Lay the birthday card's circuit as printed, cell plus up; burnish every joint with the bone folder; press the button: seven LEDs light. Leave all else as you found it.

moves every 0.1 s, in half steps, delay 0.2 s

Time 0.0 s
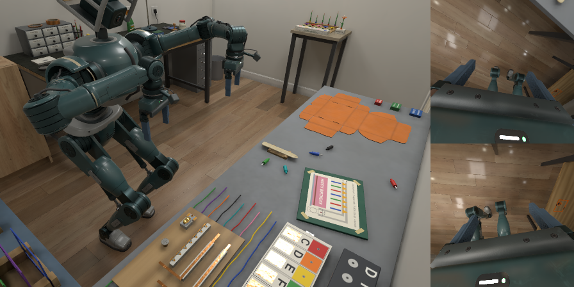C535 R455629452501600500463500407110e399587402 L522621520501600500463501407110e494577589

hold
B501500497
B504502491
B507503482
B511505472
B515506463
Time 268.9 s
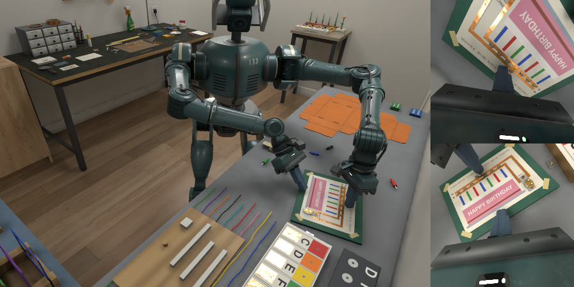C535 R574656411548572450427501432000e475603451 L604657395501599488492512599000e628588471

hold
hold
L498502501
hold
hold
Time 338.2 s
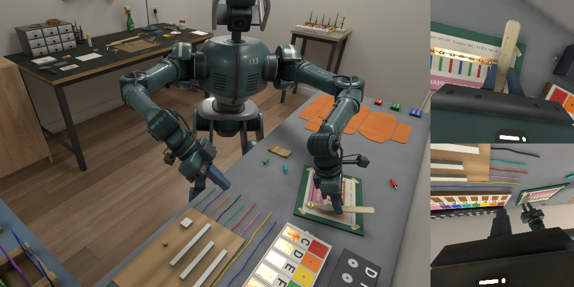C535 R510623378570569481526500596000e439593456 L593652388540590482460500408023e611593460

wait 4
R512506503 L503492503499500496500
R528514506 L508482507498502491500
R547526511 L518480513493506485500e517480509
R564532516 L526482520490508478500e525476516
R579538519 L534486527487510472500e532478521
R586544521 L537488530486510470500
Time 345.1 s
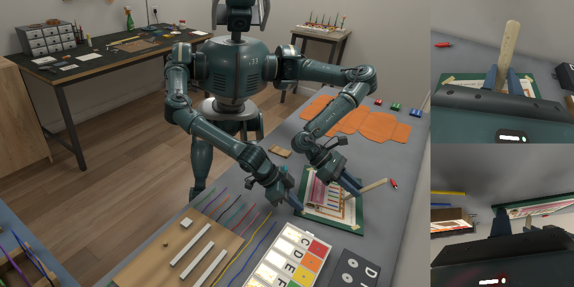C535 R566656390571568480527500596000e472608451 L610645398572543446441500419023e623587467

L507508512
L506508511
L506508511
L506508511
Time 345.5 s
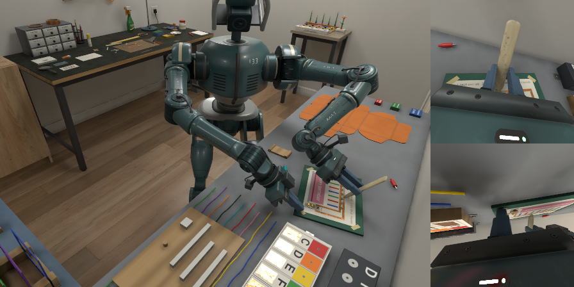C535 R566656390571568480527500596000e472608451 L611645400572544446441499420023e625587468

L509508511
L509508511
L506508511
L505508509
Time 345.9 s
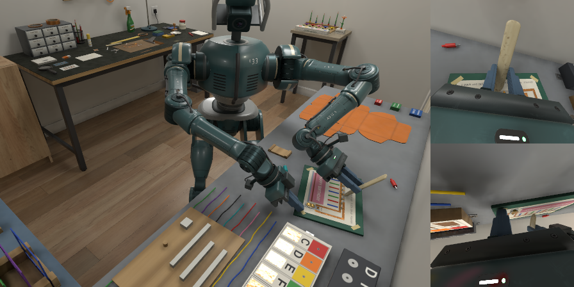C535 R566656390571568480527500596000e472608451 L612645402572544446441500419023e626587470

L500504510
L496502508
L494504505
L493508501
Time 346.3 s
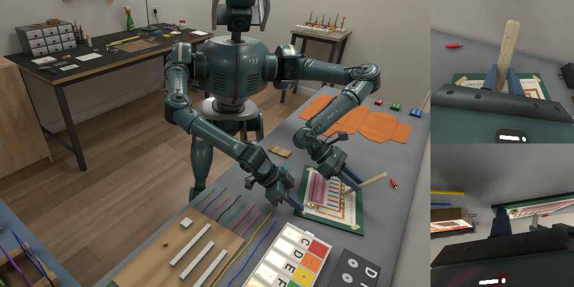C535 R566656390571568480527500596000e472608451 L613645404572544447441500419023e628587471

L493508498
L494508492501500502500
L493508488
L494508487
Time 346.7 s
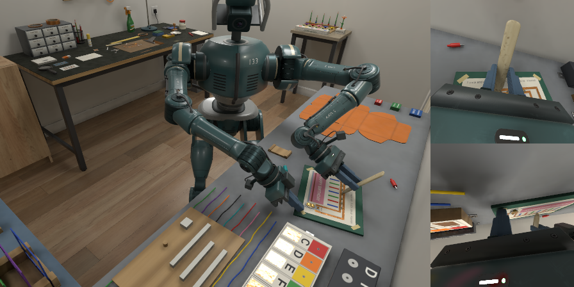C535 R566656390571568480527500596000e472608451 L612645405573543447441500419023e627587470

L492508483e488498492
L494508487
L496506488
L496506488
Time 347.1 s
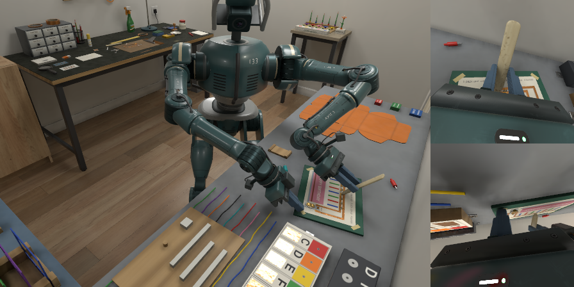C535 R566656390571568480527500596000e472608451 L610646403573544447441500419023e625587469

L494506487
L494506487
L497506487
L497506487
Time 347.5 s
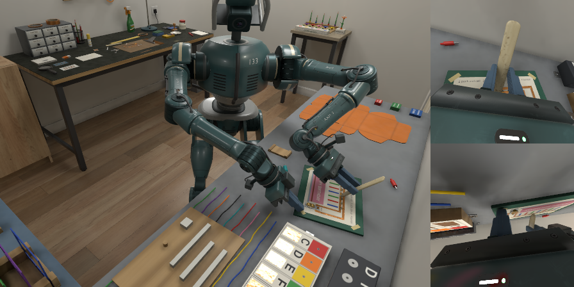C535 R566656390571568480527500596000e472608451 L609646401573544447441500419023e623587467

L496506488
L494506487
L494506487
L496506488
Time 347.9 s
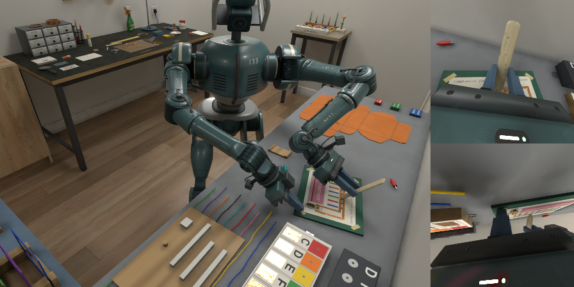C535 R566656390571568480527500596000e472608451 L608646398573544447441500419023e622588466

hold
hold
hold
hold
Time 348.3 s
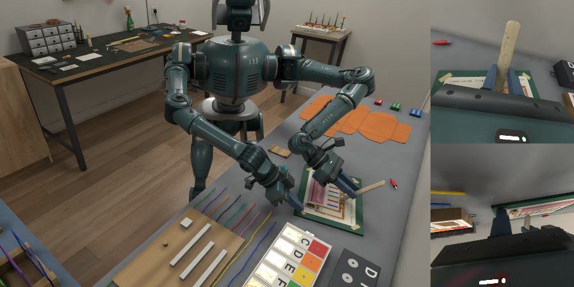C535 R566656390571568480527500596000e472608451 L607646397573544447441500419023e621588466

hold
L504506502497500500500
L505506506496500498500
L508506509
L509508511
L508508509
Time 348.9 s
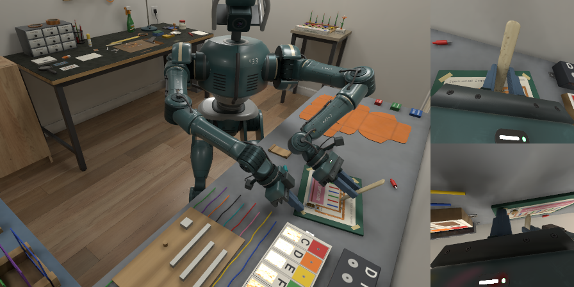C535 R566656390571568480527500596000e472608451 L608645397573542446441499419023e621588466

L506508511
L506508511
L508508509
L508508509
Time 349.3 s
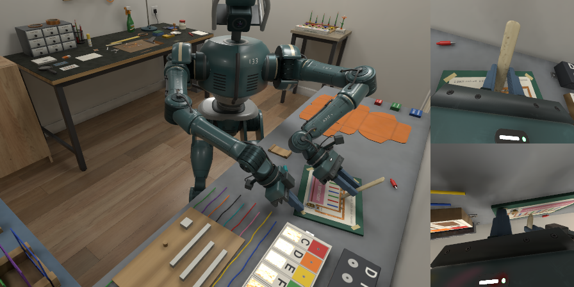C535 R566656390571568480527500596000e472608451 L609645400573542446441499419023e623588467

L509508511
L507508512e503494503
L506508511
L506508511
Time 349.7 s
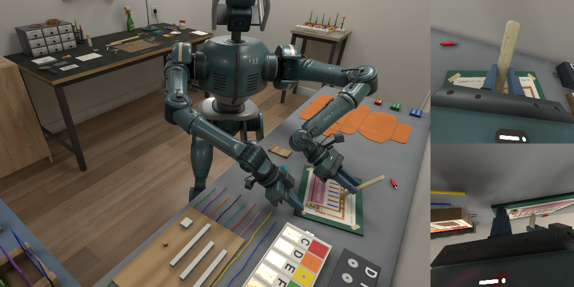C535 R566656390571568480527500596000e472608451 L610645402573542446441498419023e624588468

L508508509
L508508509
L509506511
L511498514
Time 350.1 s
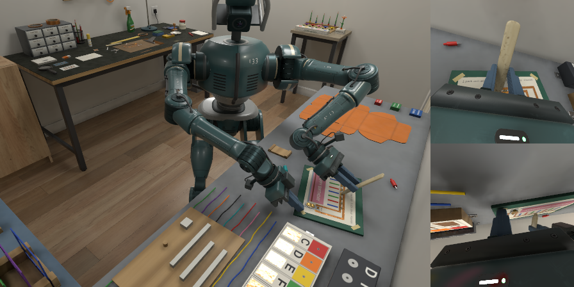C535 R566656390571568480527500596000e472608451 L610645404573542446441499419023e625587469

L516490520
L523488532
L528494544500498500500
L527506540
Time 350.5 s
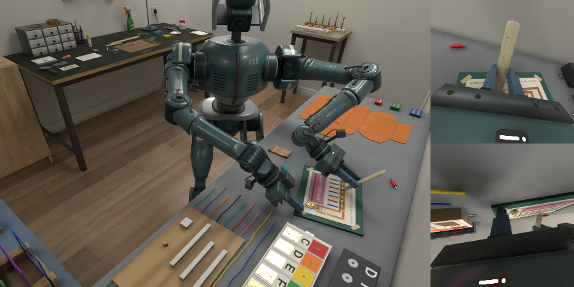C535 R566656390571568480527500596000e472608451 L613644408573542446441499419023e628586471

L517512527
L508514514
L503512503e499498498
L504508502
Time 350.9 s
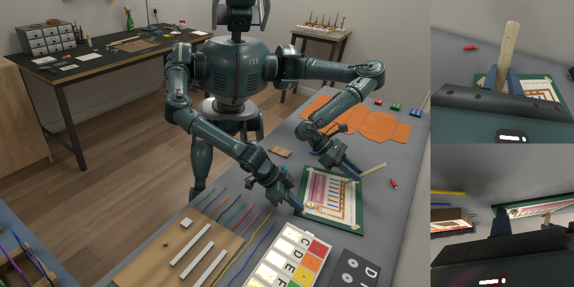C535 R566656390571568480527500596000e472608451 L617645415573542447441499419023e634586477

L504506505
L505506509
L505506509
L506506508
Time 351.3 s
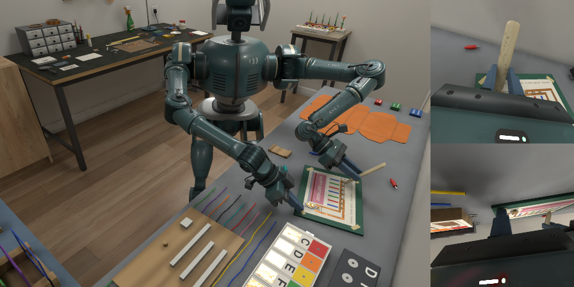C535 R566656390571568480527500596000e472608451 L618646416573542446441499419023e635586477

L505506506
L501506502
L499506496
L498506491
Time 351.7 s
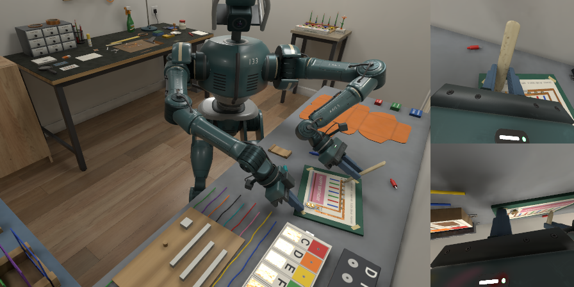C535 R566656390571568480527500596000e472608451 L619646418573542446442499419023e636586478

L496506488
L494506487
L496506488
hold
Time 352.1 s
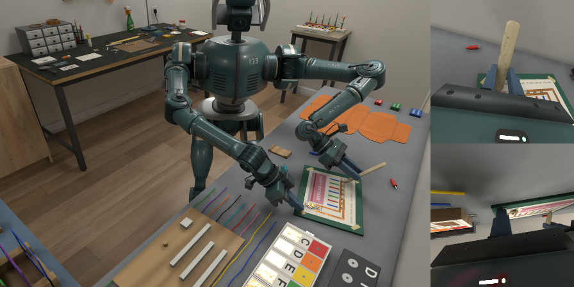C535 R566656390571568480527500596000e472608451 L618646416573542447442499419023e635586477

hold
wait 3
L502506499
L504506502
L505506506502500499500
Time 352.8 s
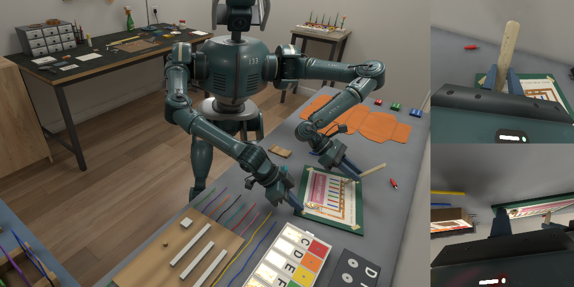C535 R566656390571568480527500596000e472608451 L618646415573542447441499419023e634587477

L506506508
L506506508502500499500
L505506509
L502504509
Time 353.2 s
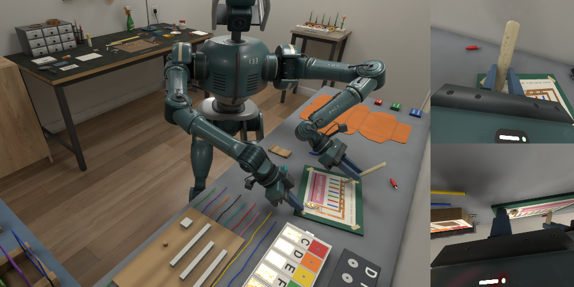C535 R566656390571568480527500596000e472608451 L618646417573542447441499419023e635587477

L496500508
L494504505
L491506502
L492508496
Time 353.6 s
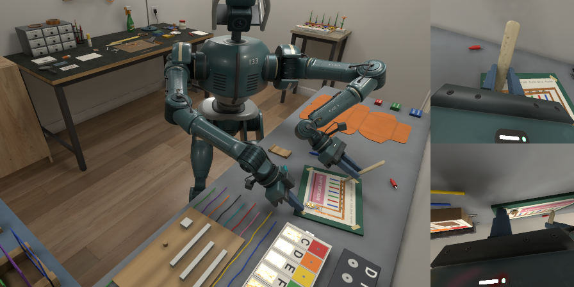C535 R566656390571568480527500596000e472608451 L618646419573542447441500419023e636587478

L492508491
L496508488
L496508488
L496506488e491496492
